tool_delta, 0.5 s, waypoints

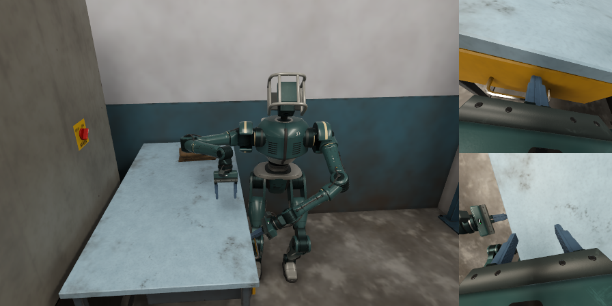R -25 742 1163, 2 97 -23, -100 0 -6, 75. L 98 945 1116, -85 53 -4, -6 -2 100, 0. Base. Camera 1686, 0 41 91, 100 1 0

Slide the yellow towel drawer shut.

R500501501500500500500 L501500501 B500500499
